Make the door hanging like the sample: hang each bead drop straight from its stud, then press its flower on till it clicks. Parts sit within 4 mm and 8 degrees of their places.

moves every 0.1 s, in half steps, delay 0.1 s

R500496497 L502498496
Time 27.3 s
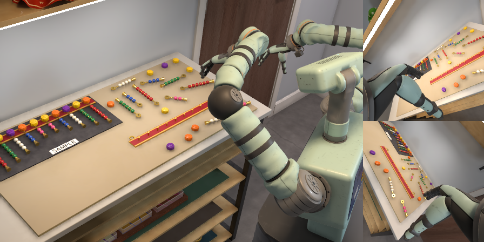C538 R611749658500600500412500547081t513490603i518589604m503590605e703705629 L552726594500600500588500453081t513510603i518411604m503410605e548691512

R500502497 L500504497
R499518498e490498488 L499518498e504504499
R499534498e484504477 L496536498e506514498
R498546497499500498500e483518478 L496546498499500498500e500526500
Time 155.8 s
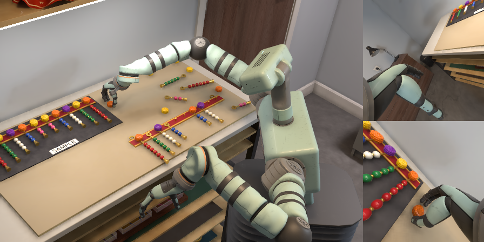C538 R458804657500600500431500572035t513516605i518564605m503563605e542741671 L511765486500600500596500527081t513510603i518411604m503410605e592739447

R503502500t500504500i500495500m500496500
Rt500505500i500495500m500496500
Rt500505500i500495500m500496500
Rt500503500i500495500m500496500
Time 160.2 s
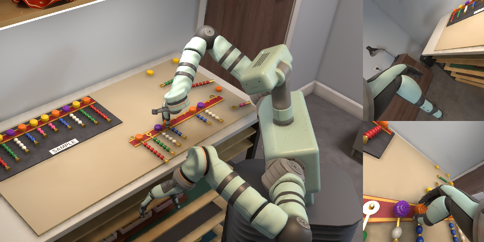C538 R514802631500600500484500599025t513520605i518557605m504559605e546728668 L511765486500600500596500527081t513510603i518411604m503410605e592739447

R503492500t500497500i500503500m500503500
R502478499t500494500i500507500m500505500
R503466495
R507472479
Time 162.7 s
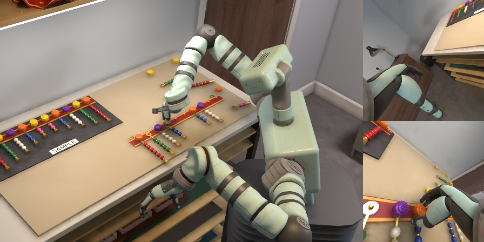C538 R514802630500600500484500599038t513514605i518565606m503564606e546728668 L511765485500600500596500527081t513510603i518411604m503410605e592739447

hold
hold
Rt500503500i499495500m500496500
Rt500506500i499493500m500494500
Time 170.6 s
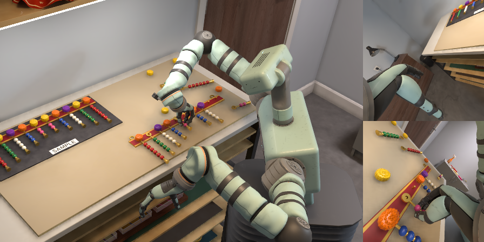C538 R531802632500600500575500566010t512527604i517549606m504551605e546737676 L511765486500600500596500527081t513510603i518411604m503410605e592739447

R501500502
R501504502
R501506502
R503506500
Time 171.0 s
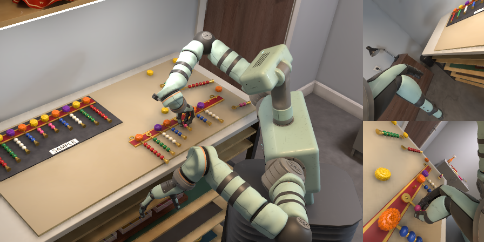C538 R531803632500600500575500566010t512527604i517550606m504551605e546738676 L511765486500600500596500527081t513510603i518411604m503410605e592739447

R503504500
hold
hold
R501498502
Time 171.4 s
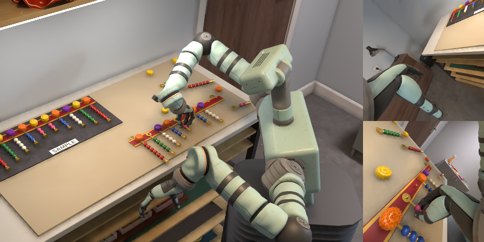C538 R531804632500600500575500566010t512527604i517550606m504551605e546739676 L511765486500600500596500527081t513510603i518411604m503410605e592739447

hold
Rt502513496i500490497m500496498
R503500500t501504499i500497499m500499499
Rt500499500i500501500m500501500
Rt500499500m500501500
Rt500499500i500502500m500502500
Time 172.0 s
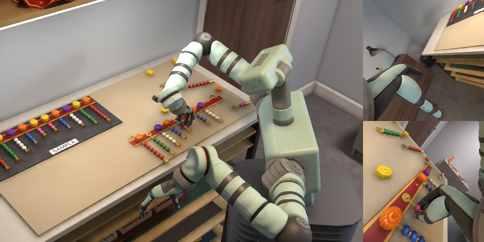C538 R531805632500600500575500566013t512526605i517551606m504552605e546739675 L511765486500600500596500527081t513510603i518411604m503410605e592739447

Rt500498500i500502500m500503500
R502490503t500495499i500507499m500506500
R502468506t500491499i500510499m500509500
R500448513500506500500t500493500m500507500
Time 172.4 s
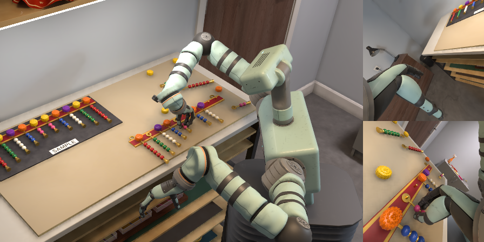C538 R531803632500600500575500566021t512522604i517555605m503556605e547737676 L511765486500600500596500527081t513510603i518411604m503410605e592739447

R497444544500524500500
R491450579500544500500
R488462604500556500500
R486474617502562499500
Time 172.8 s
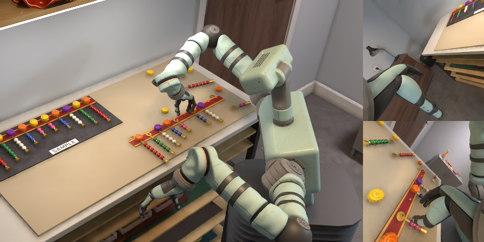C538 R530793641500600500586500551033t512517604i517562605m503562605e554733682 L511765485500600500596500527081t513510603i518411604m503410605e592739447

R487484621502566499500
R485488622503566500500
R485494622503566500500
R487502621503566500500
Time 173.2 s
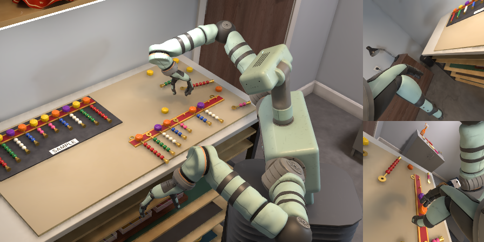C538 R526789667500600499600500504033t512516604i517562605m503562605e567734694 L511765486500600500596500527081t513510603i518411604m503410605e592739447

R487510621503568500500
R485514619503566500500
R487516608503558500500
R488518594503550500500
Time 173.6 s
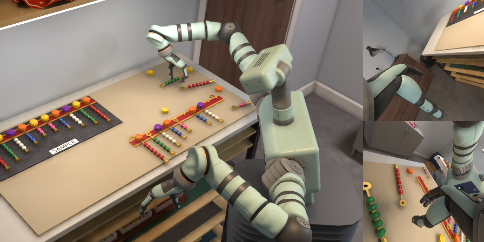C538 R523791694500600499589499454033t512516604i517562605m503562605e572738698 L511765486500600500596500527081t513510603i518411604m503410605e592739447

R492520570503538500500
R496520547503526500500
R500510523
R501500504503504500500
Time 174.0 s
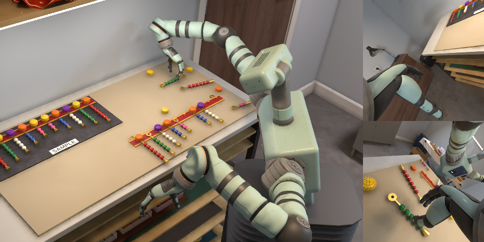C538 R521796711501600499571499429033t512516604i517562605m503562605e568743698 L511765486500600500596500527081t513510603i518411604m503410605e592739447

R502498499
hold
R502500499t501503500i500498500m500498500
R502518496t501506500i500496500m500495500
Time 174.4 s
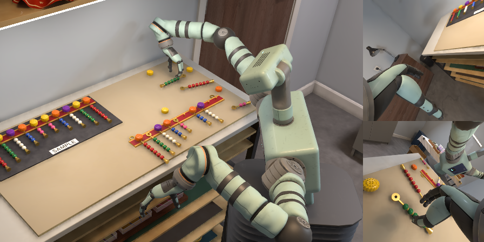C538 R521796711500600500570500428033t512517604i517562605m503562605e568744698 L511765486500600500596500527081t513510603i518411604m503410605e592739447

R502536496
R503536498t500505500i500496500m500495500
R503526498t500504500i500496500m500495500
R503512498t500504500i500496500m500495500
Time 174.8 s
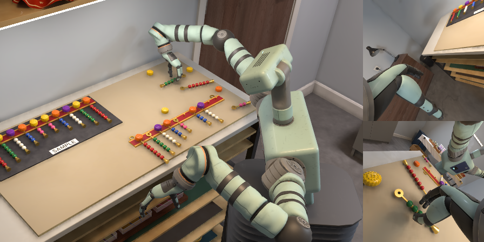C538 R521804711501600500570499429022t513523604i517558605m503556605e568747699 L511765486500600500596500527081t513510603i518411604m503410605e592739447

R502500499t500504500i500496500m500495500
Rt500504500i500496500m500495500
Rt500504500i500496500m500495500
Rt500499500i500496500m500501500
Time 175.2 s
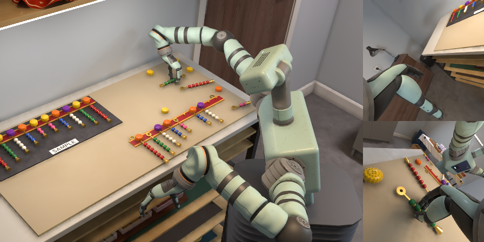C538 R521805711500600500570500429014t513526605i517553605m503552605e567748699 L511765486500600500596500527081t513510603i518411604m503410605e592739447

Ri500496500
Rt500507498i500498499m500497499
Rt501515496i500495498m500494498
Rt501520493i500492496m500492497
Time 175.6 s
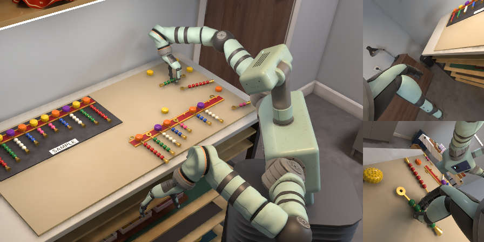C538 R521805711500600500570500429012t513526605i517551605m503551605e567748699 L511765486500600500596500527081t513510603i518411604m503410605e592739447

Rt501517494
Ri500490496
Ri499490497
R503496498
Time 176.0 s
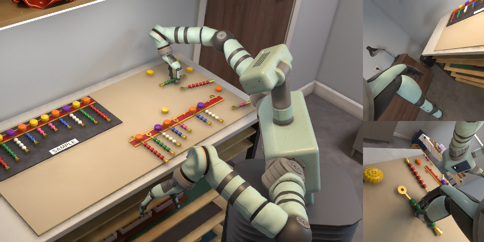C538 R520805711500600500570500429010t513528604i518551605m503551605e567748699 L511765486500600500596500527081t513510603i518411604m503410605e592739447

R503496495
hold
hold
hold
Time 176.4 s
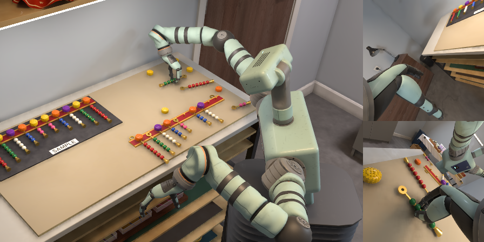C538 R521805710500600500570500429010t513528604i517551605m503551605e568747699 L511765486500600500596500527081t513510603i518411604m503410605e592739447

R503472500
R503448500
R503436498
R503438498
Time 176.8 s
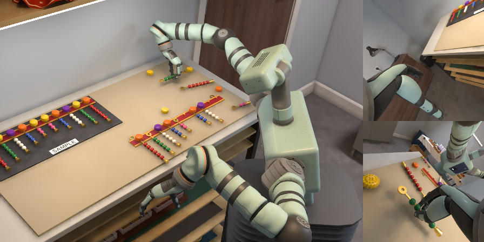C538 R521796710500600500570500429010t513528604i517551605m503551605e568743698 L511765486500600500596500527081t513510603i518411604m503410605e592739447

R503460498
hold
hold
hold
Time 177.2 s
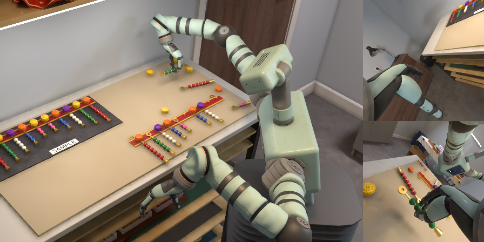C538 R521791710500600500570500429010t513528604i517551605m503551605e568741697 L511765486500600500596500527081t513510603i518411604m503410605e592739447

hold
hold
B499501497
B496505487
B491510472
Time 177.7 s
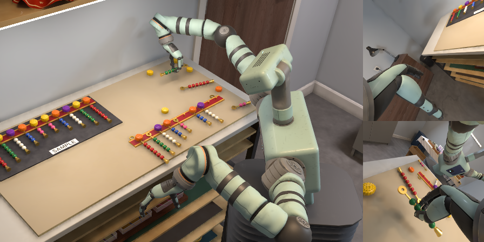C538 R522791711501600500569500428010t513528604i517551605m503551605e571741697 L511765487500600500597500526081t513510603i518411604m503410605e591739447

B486515458
B482520448
Rt500515495 B480523439
B479525432
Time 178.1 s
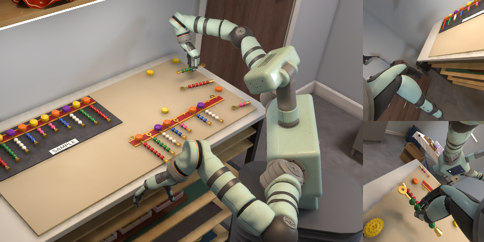C538 R548791717500600500559500419010t513528604i517551605m503551605e598741697 L506765497500600500599500512081t513510603i518411604m503410605e578739446

B478526430
B477527430
B479525433
R502494496 B481522439
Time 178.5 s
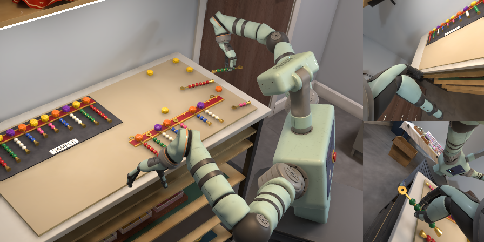C538 R584791720500600500542500409010t513528604i517551605m503550605e625741692 L501765511500600500600500494081t513510603i518411604m503410605e565739448

B483519449
B487515461
B492510474
B496504488
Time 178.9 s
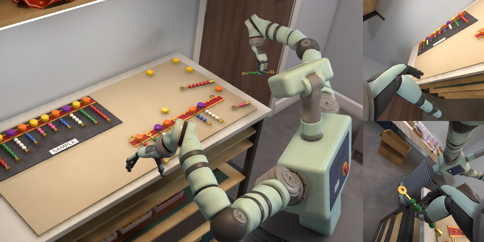C538 R615791716500600500527500404010t513528604i517551605m503550605e650741682 L500765524500600500597500478081t513510603i518411604m503410605e552739452

hold
hold
hold
hold
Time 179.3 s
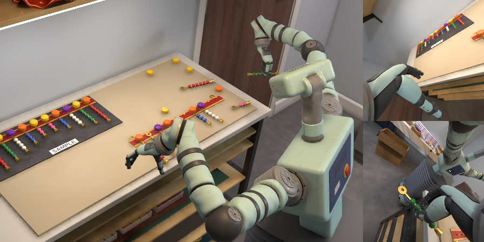C538 R619791716501600500525500403010t513528604i517551605m503550605e654741681 L499765526500600500597500475081t513510603i518411604m503410605e550739452

hold
hold
hold
R494496489500490500500
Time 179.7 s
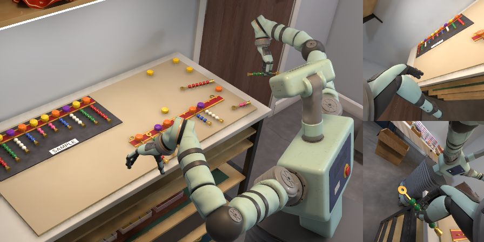C538 R619791716500600500525500403010t513528604i517551605m503550605e654741681 L499765526500600500597500475081t513510603i518411604m503410605e551739452

R484496480500480500500
R475496469501470502500
R468494459501460502500
R460492453500448500500
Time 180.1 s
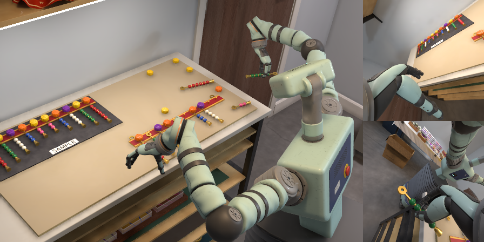C538 R614791711500600500543500410010t513528604i517551605m503550605e652739680 L499765526500600500597500476081t513510603i518411604m503410605e550739452

R453494448499442498500
R449496443500440500500
R449496443498438501500
R452496443498438501500
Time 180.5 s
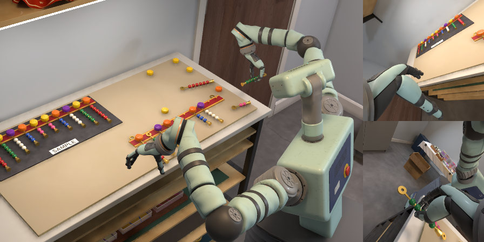C538 R603790700500600501578500437010t513528604i517551605m503550605e645734678 L499765526500600500597500476081t513510603i518411604m503410605e550739452

R452498443500440500500
R451500445500440500500
R451500445498440501500
R451500445498440501500
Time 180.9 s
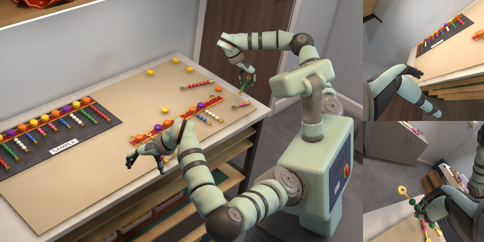C538 R592791688500600500598500480010t513528604i517551605m503550605e636731675 L499765526500600500597500476081t513510603i518411604m503410605e551739452

R451500445498438501500
R452502446500438500500
R452504446500440500500
R451506445498440501500
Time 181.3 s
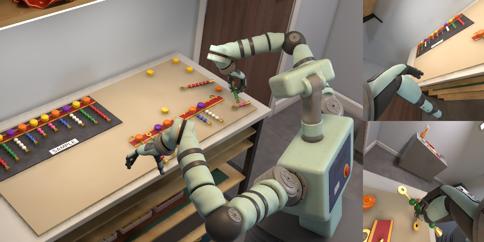C538 R580792675501600500596499528010t513528604i517551605m503550605e626728670 L499765526500600500597500476081t513510603i518411604m503410605e551739452

R452506446498440501500
R457506453498446501500t499515495m501492497
R465508459498454501500
R475512469500466503500
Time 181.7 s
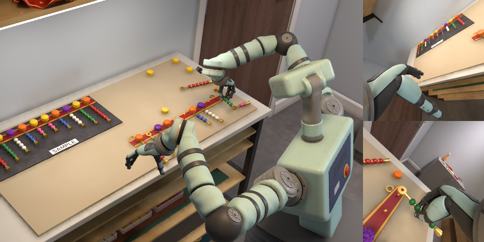C538 R571793665501600500578499562010t513528604i517551605m503550605e620727666 L499765525500600500597500476081t513510603i518411604m503410605e551739452

R484516480501476502500
R493510491500488500500
hold
hold
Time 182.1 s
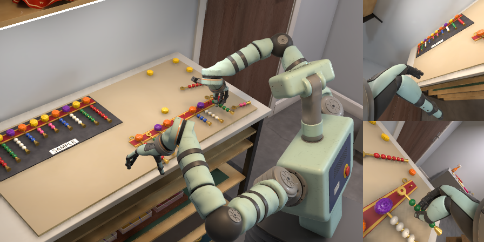C538 R566797660500600500564499577010t512528605i517551605m504550606e616728664 L499765525500600500597500475081t513510603i518411604m503410605e551739452

hold
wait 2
R505498503
hold
hold
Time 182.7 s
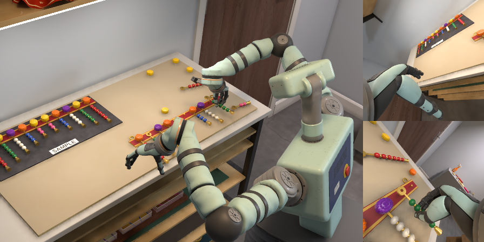C538 R566797661500600500564500576010t512528605i517551605m504550606e617728664 L499765525500600500597500476081t513510603i518411604m503410605e551739452

hold
R508502504500506500500
R514508504500512500500t501516495
R511506504500510500500
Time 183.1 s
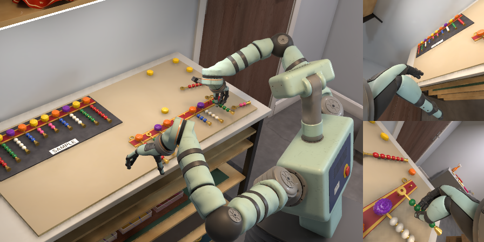C538 R567798661500600500567500574010t512528605i517551605m504550606e617729665 L499765525500600500597500475081t513510603i518411604m503410605e551739452

hold
hold
hold
R500506497
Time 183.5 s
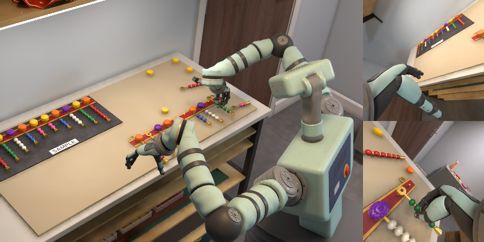C538 R568798661500600500569500572010t512528605i517550605m504550606e617729665 L499765525500600500597500475081t513510603i518411604m503410605e551739452

R502514496e493522508
R503514498e496520508
R504508502e496508501
R505504503
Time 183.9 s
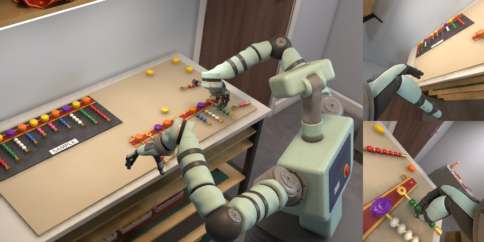C538 R568802661500600500569500572010t512528605i517550605m504550606e616732666 L499765526500600500597500475081t513510603i518411604m503410605e550739452

R505500503
R502500503
R501502502
R502504499
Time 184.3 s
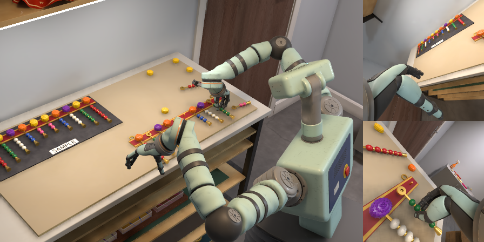C538 R568802662500600500569500572010t512528605i517550605m504550606e616732667 L499765525500600500597500476081t513510603i518411604m503410605e550739452

R503504498
R503506498
R503506500
hold
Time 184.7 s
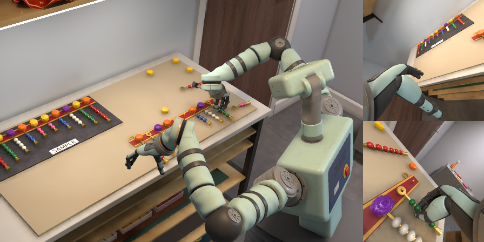C538 R568804661500600500569499572010t512528605i517550605m504550606e616733667 L499765525500600500597500475081t513510603i518411604m503410605e550739452

Rt502516494i500492497m500492496
hold
hold
R503498500t501508498i500496499m500496499
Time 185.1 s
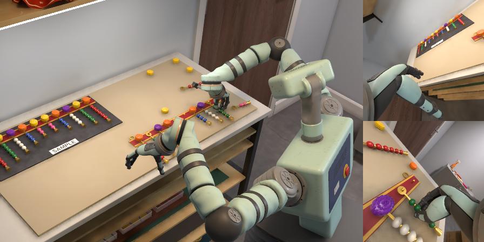C538 R568804661500600500569500572010t513527605i517550605m503550605e616733667 L499765525500600500597500475081t513510603i518411604m503410605e550739452

R503500500t499500500i499500500m501500500
Rt500499500i500501500m500501500
Rt500499500i500502500m500502500
R503496500t500499500i500502500m500502500
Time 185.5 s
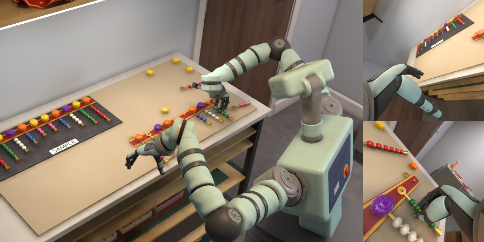C538 R568805661500600500569500572014t513525605i517552605m503552606e616734667 L499765525500600500597500475081t513510603i518411604m503410605e550739452

R503490500500498500500t500498500i500503500m500503500
R506468501500496500500t500492500i500508500m500509500
R510448502498490501500t500491499i501509500m500509499
R522446511498472501500i501506500
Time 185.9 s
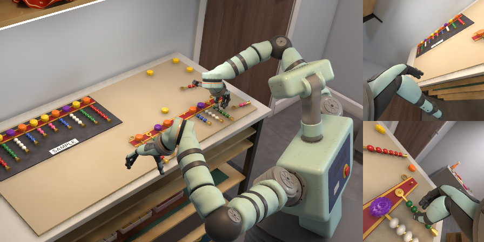C538 R568800661500600500567500574024t513521605i517558605m503557606e617732666 L499765526500600500597500475081t513510603i518411604m503410605e550739452

R535454518500452500500t500497500m500503500
R543466522500440500500i500501500
R546478522500436500500
R547488524500434500500
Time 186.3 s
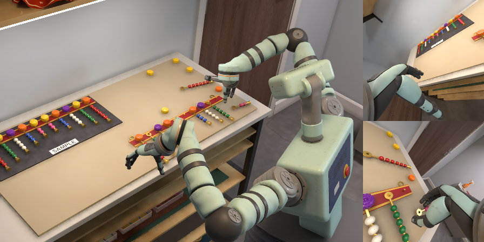C538 R576791665500600500535500594033t513516605i518562605m503562605e630724669 L499765525500600500597500475081t513510603i518411604m503410605e550739452

R547496524500434500500
R546502525500434500500
R544506523502436499500
R542510520500442500500
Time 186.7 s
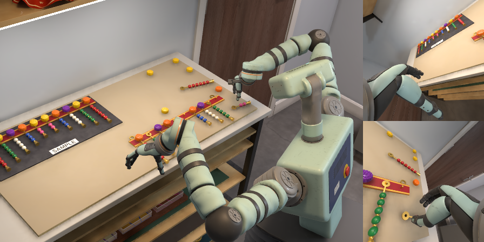C538 R587792671500600500478500598033t513516605i518562605m503562605e659729676 L499765526500600500597500475081t513510603i518411604m503410605e550739452

R537514517500448500500
R528516513500460500500
R520516509500474500500
R511510504500488500500
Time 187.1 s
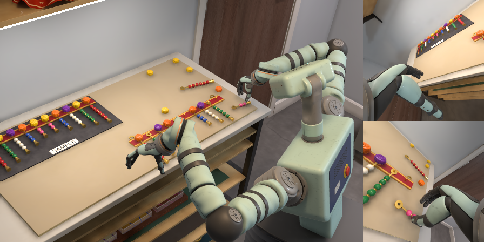C538 R592795674500600500450500587033t513516605i518562605m503562605e673736677 L499765526500600500597500475081t513510603i518411604m503410605e550739452

R504500502500496500500
hold
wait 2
R502498499
R500510497t500506500i500496500m500495500
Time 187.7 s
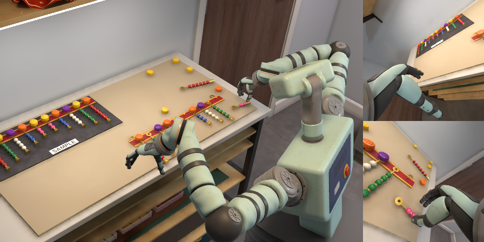C538 R593796675500600500447500585033t513516605i518562605m503562605e677738676 L499765526500600500597500475081t513510603i518411604m503410605e550739452

R499530496
R499538496t500506500i500496500m500495500
R500530497t500505500i500496500m500494500
R503518498t500505500i500496500m500495500
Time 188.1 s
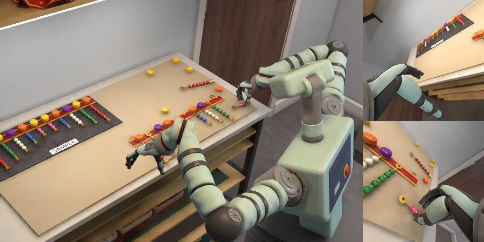C538 R593803674500600500447500585023t513522605i518558605m503557605e674738677 L499765526500600500597500475081t513510603i518411604m503410605e550739452

R503506498t500505500i500496500m500494500
Rt500505500i500496500m500494500
Rt500505500i500496500m500494500
Rt500500499i500495500m500500499
